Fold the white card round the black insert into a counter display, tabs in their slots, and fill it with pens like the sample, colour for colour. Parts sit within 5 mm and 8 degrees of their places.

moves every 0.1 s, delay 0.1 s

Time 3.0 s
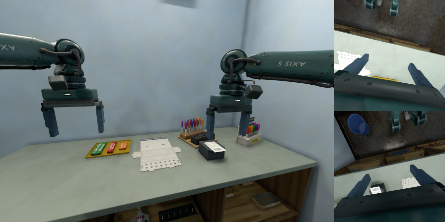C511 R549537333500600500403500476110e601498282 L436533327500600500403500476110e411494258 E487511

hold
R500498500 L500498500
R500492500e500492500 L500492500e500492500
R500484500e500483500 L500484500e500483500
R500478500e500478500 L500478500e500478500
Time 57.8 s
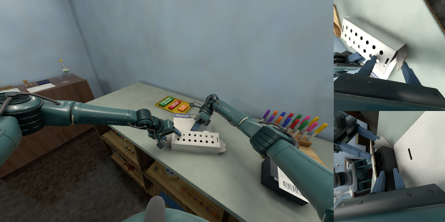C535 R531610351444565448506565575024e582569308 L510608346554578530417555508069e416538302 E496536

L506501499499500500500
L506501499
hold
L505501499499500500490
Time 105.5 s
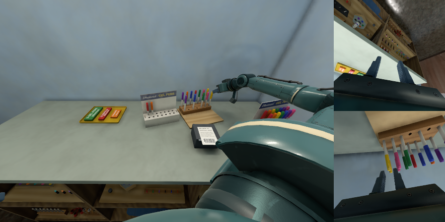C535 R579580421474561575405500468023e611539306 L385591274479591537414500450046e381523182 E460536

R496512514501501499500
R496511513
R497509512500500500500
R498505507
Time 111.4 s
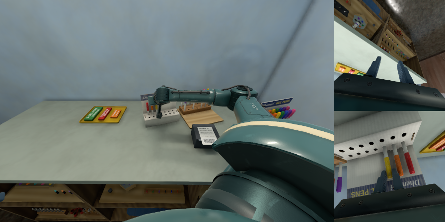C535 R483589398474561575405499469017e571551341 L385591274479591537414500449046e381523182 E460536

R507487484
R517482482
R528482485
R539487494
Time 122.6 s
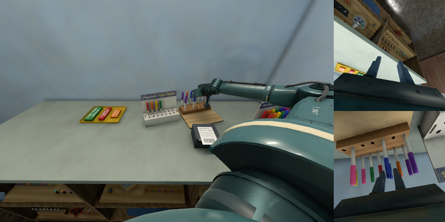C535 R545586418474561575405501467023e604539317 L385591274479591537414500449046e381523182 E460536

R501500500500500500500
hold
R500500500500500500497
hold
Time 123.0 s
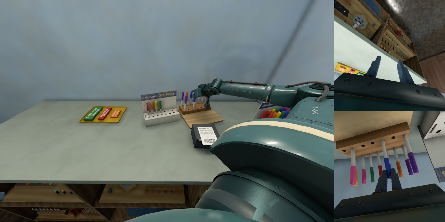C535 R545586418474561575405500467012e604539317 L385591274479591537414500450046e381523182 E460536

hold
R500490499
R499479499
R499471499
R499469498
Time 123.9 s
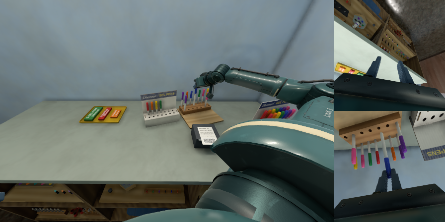C535 R544568413474560575405500468012e606537314 L385591274479591537414500449046e381523182 E460536

R475490483
R469494488499501501500
R462498491
R456499492
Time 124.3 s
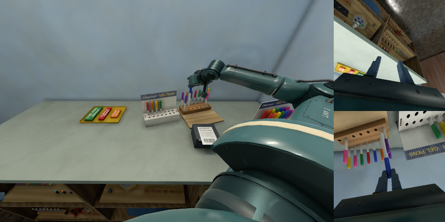C535 R532564405474561575405499468012e605537315 L385591274479591537414500449046e381523182 E460536

R454501493
R456503494
R457504495
R458505496e471507525
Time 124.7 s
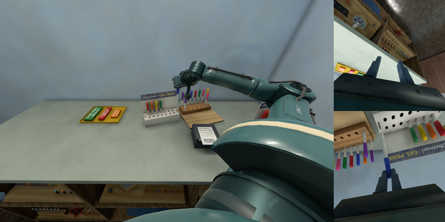C535 R513565402474561575405499469012e595542326 L385591274479591537414500449046e381523182 E460536

R462508497
R468511498500500500500
R479515499
R489515500
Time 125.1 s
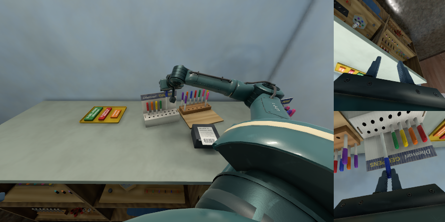C535 R497569401474561575405498469012e584546335 L385591274479591537414500449046e381523182 E460536

R496510500
hold
hold
hold
R500503502
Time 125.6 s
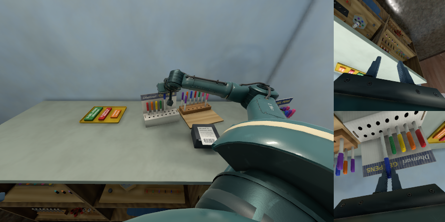C535 R495572401474561575405498469012e581547337 L385591274479591537414500450046e381523182 E460536

R500506504
R500509503
R500510501
R500513500
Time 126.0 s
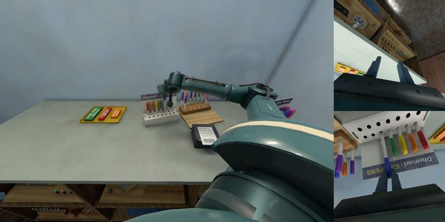C535 R495575402474562574405498468012e581548337 L385591274479591537414500450046e381523182 E460536

R501516500
R500519500
R500521500
R500520501
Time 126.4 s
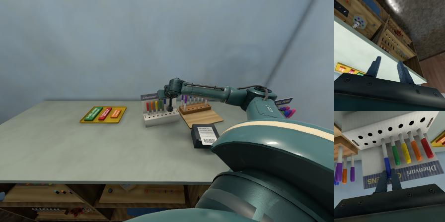C535 R495583402474562574405498468012e581549336 L385591274479591537414500450046e381523182 E460536

R500517500500500500505
R500509500
R500503500
hold
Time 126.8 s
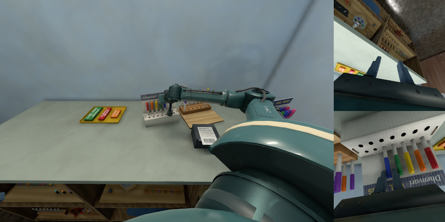C535 R495589402474562574405498468017e581551336 L385591274479591537414500449046e381523182 E460536

hold
R503494493
R506487485
R512482481
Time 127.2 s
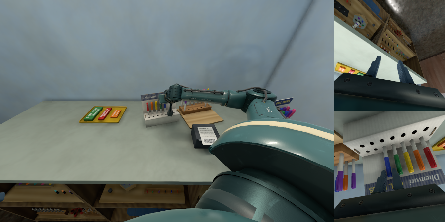C535 R496587400474562574405498468017e582551336 L385591274479591537414500450046e381523182 E460536

R520483482
R527487489
R533491497
R540493502
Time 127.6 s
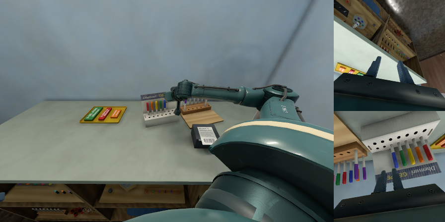C535 R506580394474561575405498468017e591546330 L385591274479591537414500450046e381523182 E460536

R546492503500500500504
R547491503
R542491504500500499503
R533496509501499499500
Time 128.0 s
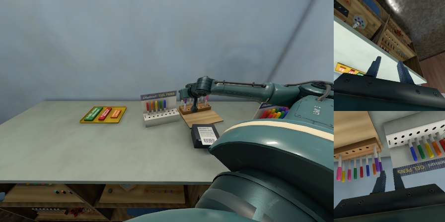C535 R525577396474561575405499468023e603538318 L385591274479591537414500450046e381523182 E460536

R522502514
R509508517
R500511517
R498508510
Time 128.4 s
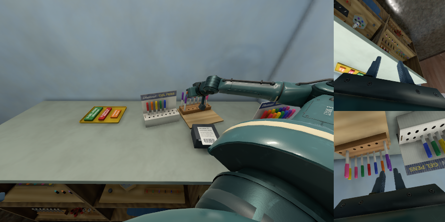C535 R533578402474561575406500467023e607535313 L385591274479591537414500450046e381523182 E460536

R499503503
hold
hold
R498504506
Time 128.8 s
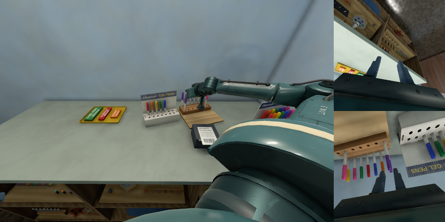C535 R532580403474561575405500467023e605536315 L385591274479591537414500449046e381523182 E460536

R496508511
R495511513
R496511514
R496511514
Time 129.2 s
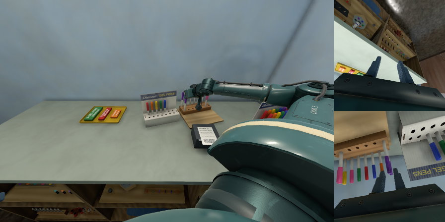C535 R531583408474561575405500467023e603538318 L385591274479591537414500449046e381523182 E460536

R496510512
R497506507
hold
hold
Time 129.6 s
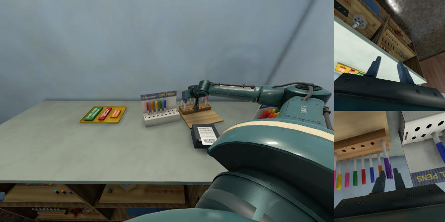C535 R529587412474561575405500467023e600541322 L385591274479591537414500450046e381523182 E460536

R501500500500500500486
R500500500
hold
hold
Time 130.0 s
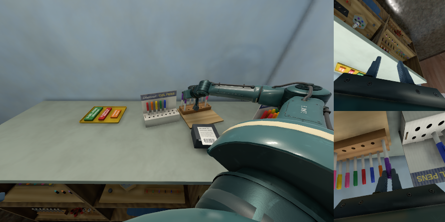C535 R529587412474561575405500467012e600541322 L385591274479591537414500450046e381523182 E460536

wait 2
R500489499
R500478499
R500471499
R500469498
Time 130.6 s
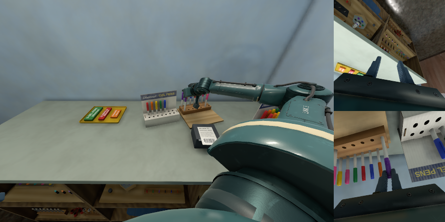C535 R529582412474561575405500467012e600540321 L385591274479591537414500450046e381523182 E460536

R499471492
R497474485
R494478481
R490482481499500501500
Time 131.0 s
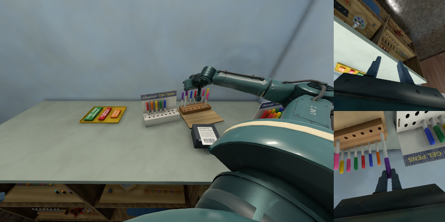C535 R529569408474561575405500467012e602539319 L385591274479591537414500449046e381523182 E460536

R479490488499501501500
R467498496499501500500
R460503500499501500500
R460506501e472512527
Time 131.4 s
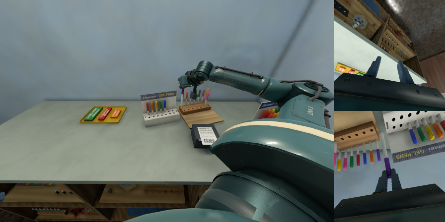C535 R520564403474561575405499468012e599541323 L385591274479591537414500449046e381523182 E460536

R465508500500500500500e476509521
R472511500e481507515
R481515501
R490516501
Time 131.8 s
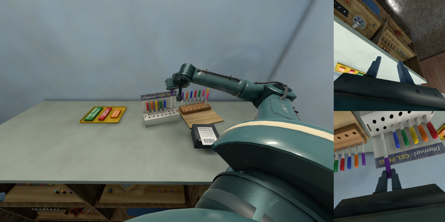C535 R505568403475562574405498469012e588545333 L385591274479591537414500449046e381523182 E460536

R496510500
R499503500
hold
hold
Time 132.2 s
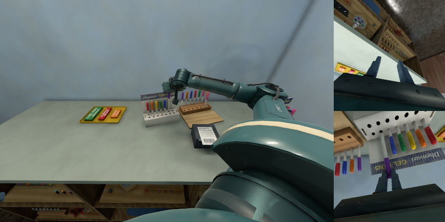C535 R502572403475562574405498469012e586546334 L385591274479591537414500450046e381523182 E460536

R500503502
R500506503
R500509502
R500511501
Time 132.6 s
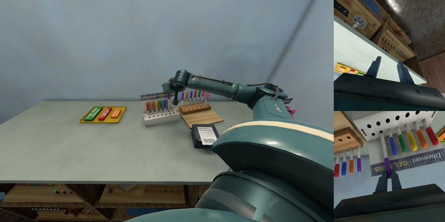C535 R502574404474562574405498469012e586547334 L385591274479591537414500450046e381523182 E460536

R500514500
R500516500
R500519500
R500521500
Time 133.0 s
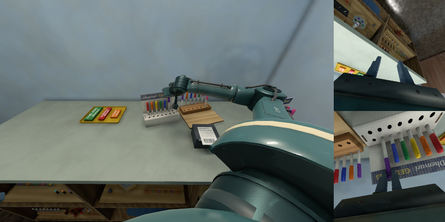C535 R502580404474562574405498469012e586548334 L385591274479591537414500449046e381523182 E460536

R500520500
R500516501500500500505
R500510500
hold
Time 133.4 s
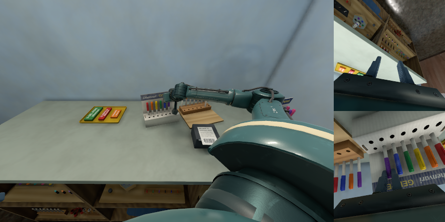C535 R502588404474562574405498469017e586550334 L385591274479591537414500449046e381523182 E460536

hold
hold
hold
R503493492
R507486484
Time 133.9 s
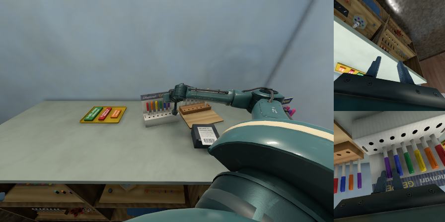C535 R502589404474562574405498469017e586550334 L385591274479591537414500449046e381523182 E460536

R513482480
R520482482
R530485490
R539490498
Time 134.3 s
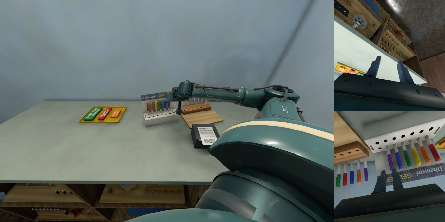C535 R508582396474562574405498469017e593545329 L385591274479591537414500450046e381523182 E460536

R546493503
R551493506500500500503
R552494509e523482467
R552495511e518485470
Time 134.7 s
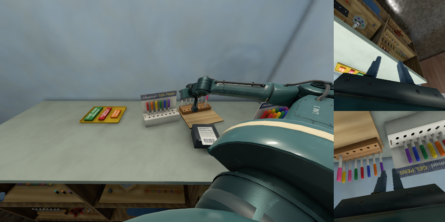C535 R527578397474562574405499469020e605537316 L385591274479591537414500450046e381523182 E460536

R551495513501499500500e514486473
R551496514e510488478
R552497515
R550497516501500500503
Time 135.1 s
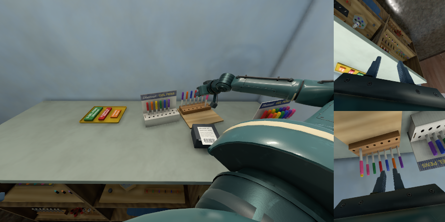C535 R549576403474561575405499468020e611530304 L385591274479590537414500450046e381523182 E460536

R546501518
R539505521500499500500
R523510523
R507512520
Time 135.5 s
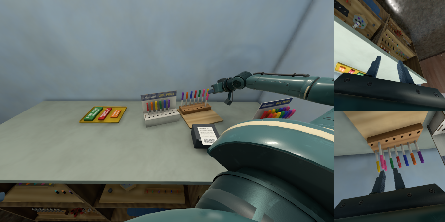C535 R570576412474561575405499467023e612528301 L385591274479591537414500450046e381523182 E460536

R500509512
hold
hold
hold
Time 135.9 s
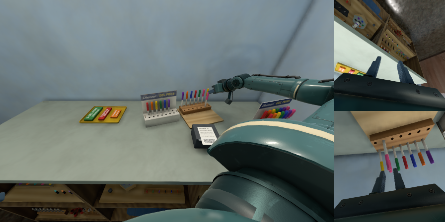C535 R572580417473561575406499467023e610531306 L385591274479591537414500450046e381523182 E460536

R498505505
R497509510500500499500
R496512513
R496511514
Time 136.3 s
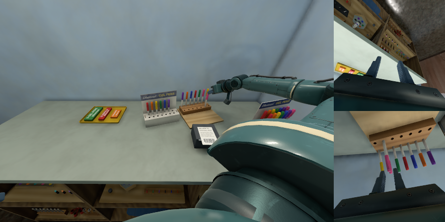C535 R571582419474561575406500467023e609532308 L385591274479591537414500450046e381523182 E460536

R496511513
R496510512
R497506507
hold
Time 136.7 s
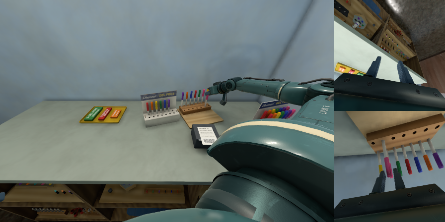C535 R569586425474561575406500467023e606536314 L385591274479591537414500450046e381523182 E460536

hold
R501499500501500500487
hold
hold
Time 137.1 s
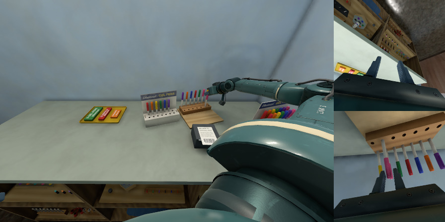C535 R569587426474561575406500467019e606536314 L385591274479591537414500450046e381523182 E460536

R500500500500500500497
hold
R500500500500500500497
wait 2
R499489500
R499478500
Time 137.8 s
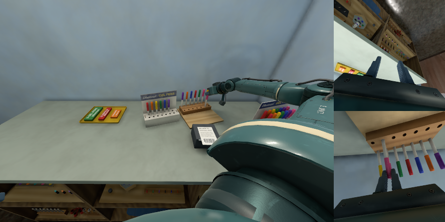C535 R569587425474561575406500467012e606536314 L385591274479591537414500450046e381523182 E460536

R499470499
R499468497
R498470491
R495474484
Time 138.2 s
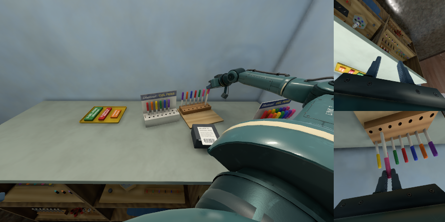C535 R568573424474561575406500467012e607535312 L385591274479591537414500449046e381523182 E460536

R483480479499500500500e506495489
R471485478e504499493
R459491483500501500500
R451495488500501501500
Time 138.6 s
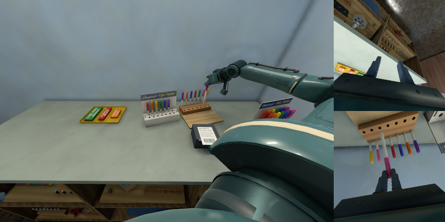C535 R560565416474561575405500468012e610532308 L385591274479591537414500449046e381523182 E460536

R447497489499501501500
R448498490
R450500490
R452502491
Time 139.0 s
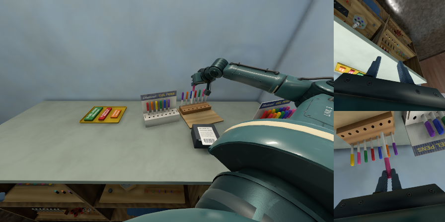C535 R537564411475561575405499469012e605536315 L385591274479591537414500449046e381523182 E460536

R454503492
R456506492
R460509493
R466513494
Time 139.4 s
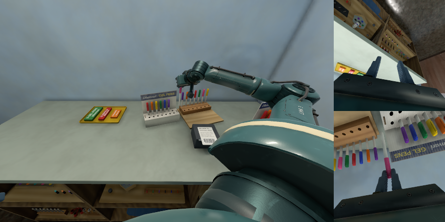C535 R517566407475561575405499469012e597542325 L385591274479591537414500449046e381523182 E460536

R477516497
R488516499
R496510500
R499504500
